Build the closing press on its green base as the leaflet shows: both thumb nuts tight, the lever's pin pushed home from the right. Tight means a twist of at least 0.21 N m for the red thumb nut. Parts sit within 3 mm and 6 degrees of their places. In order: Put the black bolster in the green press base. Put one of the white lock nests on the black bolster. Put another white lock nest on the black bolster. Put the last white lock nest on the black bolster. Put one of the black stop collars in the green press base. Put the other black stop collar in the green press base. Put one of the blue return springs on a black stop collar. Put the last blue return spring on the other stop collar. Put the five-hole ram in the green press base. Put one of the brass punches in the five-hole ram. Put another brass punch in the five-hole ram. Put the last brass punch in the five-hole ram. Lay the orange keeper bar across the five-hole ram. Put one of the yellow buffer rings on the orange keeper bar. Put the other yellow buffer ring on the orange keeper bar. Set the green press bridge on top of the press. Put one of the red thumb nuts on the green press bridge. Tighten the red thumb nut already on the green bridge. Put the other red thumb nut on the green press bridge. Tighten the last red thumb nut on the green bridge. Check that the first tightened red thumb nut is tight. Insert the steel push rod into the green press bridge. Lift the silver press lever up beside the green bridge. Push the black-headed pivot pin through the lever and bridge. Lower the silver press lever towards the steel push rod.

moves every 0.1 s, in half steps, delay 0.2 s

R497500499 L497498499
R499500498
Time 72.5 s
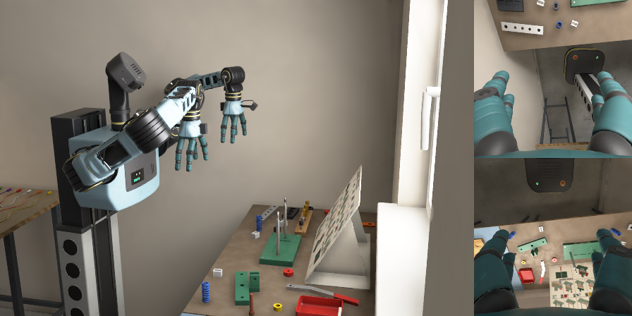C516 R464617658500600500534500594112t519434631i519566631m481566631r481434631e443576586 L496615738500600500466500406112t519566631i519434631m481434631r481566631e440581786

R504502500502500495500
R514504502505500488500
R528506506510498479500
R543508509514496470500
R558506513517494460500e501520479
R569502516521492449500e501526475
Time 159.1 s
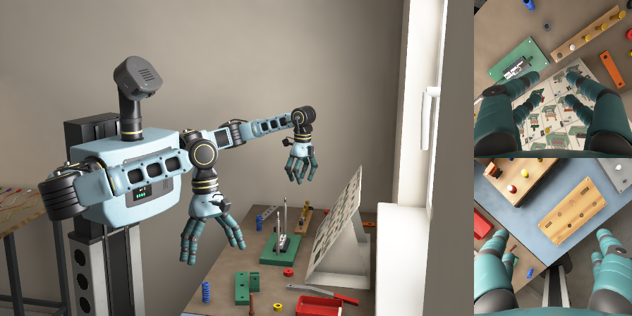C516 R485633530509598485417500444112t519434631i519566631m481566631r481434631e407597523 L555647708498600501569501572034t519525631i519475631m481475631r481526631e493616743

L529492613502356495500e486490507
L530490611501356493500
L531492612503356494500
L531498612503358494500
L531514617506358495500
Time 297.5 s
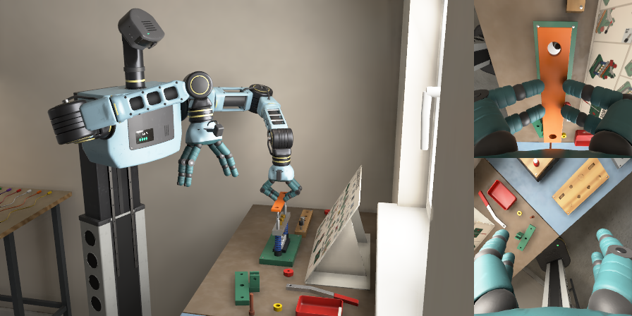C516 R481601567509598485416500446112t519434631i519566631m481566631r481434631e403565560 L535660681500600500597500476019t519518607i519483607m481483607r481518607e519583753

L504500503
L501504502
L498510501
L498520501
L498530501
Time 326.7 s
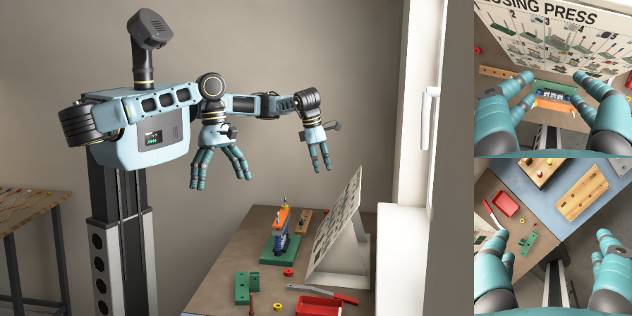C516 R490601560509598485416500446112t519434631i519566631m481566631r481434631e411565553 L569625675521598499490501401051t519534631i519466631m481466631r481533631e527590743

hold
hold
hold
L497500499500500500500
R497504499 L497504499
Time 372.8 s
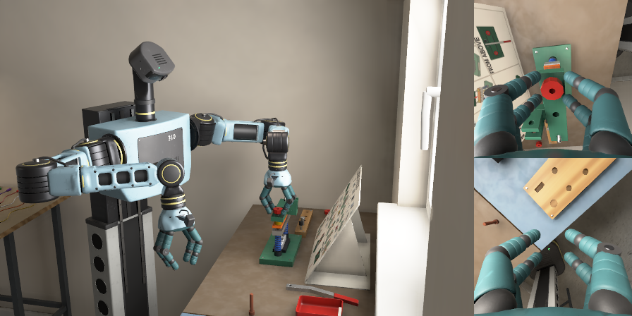C516 R464651554509598485416499446032t519476631i519524631m481524631r481476631e383597551 L531658660500600499403500526029t519522631i519477631m481476631r481522631e530612737

L498500501500350500500
L498500501500350500500
L498500501500350500500e502500495
L498500501500350500500
L498498501500350500500
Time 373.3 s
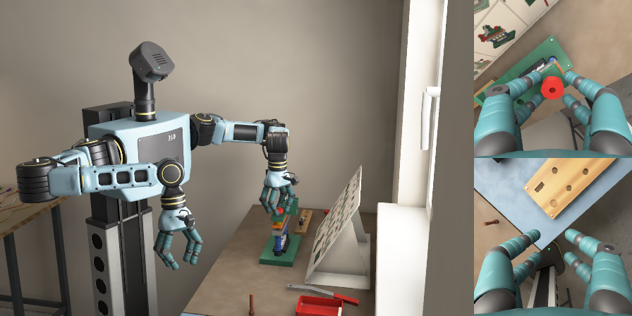C516 R464651554509598485416499446032t519476631i519524631m481524631r481476631e383597551 L530658660500600500430500429027t519522631i519478631m481478631r481522631e530614737

L496500502500350500500
L496500502502350499500
L498500501502350499500
L498498501500350500500
L498498501500350500500
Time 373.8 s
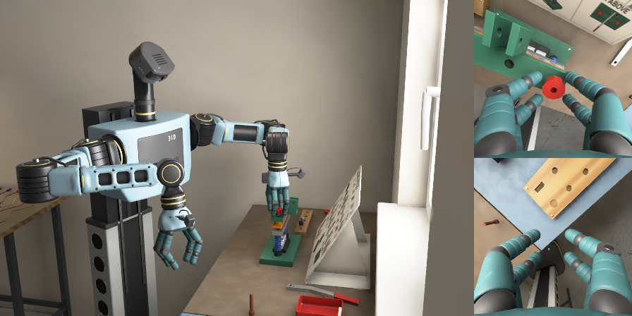C516 R464651554509598485416499446032t519476631i519524631m481524631r481476631e383598551 L530659661500600500527500404027t519522631i519478631m481478631r481522631e530614736

L498500501500350500500e501498502
L499500503500350500500
L499500503500350500500
L498500501500350500500
L498500501500350500500
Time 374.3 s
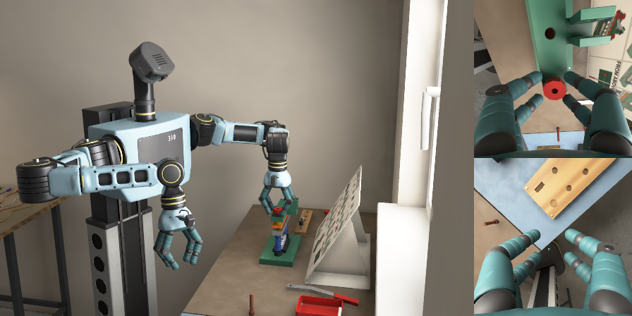C516 R464651554509598485416499446032t519476631i519524631m481524631r481476631e383598551 L530659660500600500597500475027t519522631i519478631m481478631r481522631e530614736

L498500501500350500500
L498500501500354500500
L498498501500392500500
L498498501500436500500
hold
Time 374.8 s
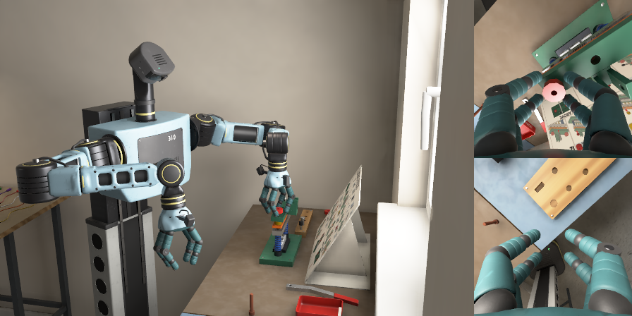C516 R464651554509598485416499446032t519476631i519524631m481524631r481476631e383598551 L530659660500600500563500578027t519522631i519478631m481478631r481522631e530616736

hold
hold
hold
hold
L499500503500502500500t500495500i500504500m500506500r500495500
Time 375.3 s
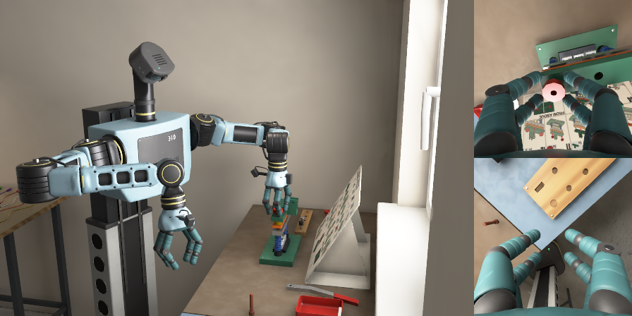C516 R464651554509598485416499446032t519476631i519524631m481524631r481476631e383598551 L530659660500600500547500588027t519522631i519478631m481478631r481522631e530616736

L499500503500504500500
L499500503500506500500i500504500r500495500
L498498501500514500500t500495500i500504500m500506500r500495500
L498498501500548500500t500495500i500504500m500506500r500495500
L498498501500588500500i500504500m500506500r500495500
L498500501500616500500t500496500i500504500m500500499r500500499
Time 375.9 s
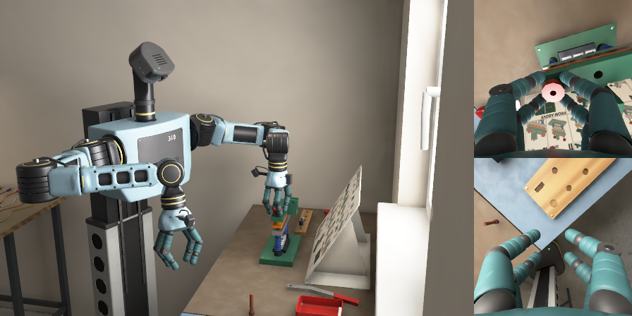C516 R464651554509598485416499446032t519476631i519524631m481524631r481476631e383598551 L530659661499600500552500585016t519515631i519483631m481484631r481517631e530616736

L496500502500630500500t500497500i500504500r500500499
L496500502500636500500i500504500e502490504
L496498502500638500500t500496498i500506498m500510497r500490497
L498498501498640501500t500492496i500513494m500519493r500481493
L498498501500640500500t500488494i500519490m500525489r500474489
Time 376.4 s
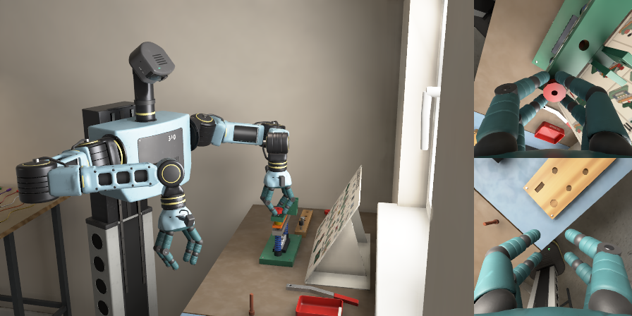C516 R464651554509598485416499446032t519476631i519524631m481524631r481476631e383598551 L530659661500600501598500520005t519510631i519488631m481486631r481518631e530615736

L497498499500640500500i500516491
L497498499499638498500r500477489
L497496499500638500500i500513493m500518491r500479490
L497496499500638500500t498493496i500512494m500516492r500481491
L497496499500640500500t498494497i500510495m500515493r500482492
